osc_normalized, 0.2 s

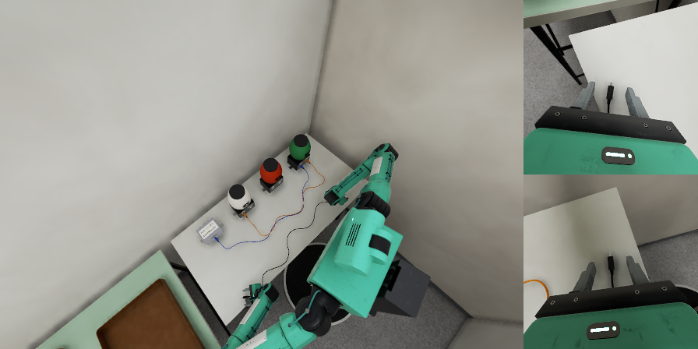R 195 -459 796, -22 -64 -74, -95 32 0, 58. L 348 384 795, 48 47 -74, 70 -71 1, 58. Base. Camera 210 264 2202, 32 -34 -88, -81 -59 -7

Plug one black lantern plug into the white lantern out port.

[0.000, 0.000, 0.000, 0.000, 0.000, 0.000, -0.06, 0.000, -0.005, -0.010, 0.000, 0.000, 0.000, 0.56, 0.000, 0.000, 0.000]
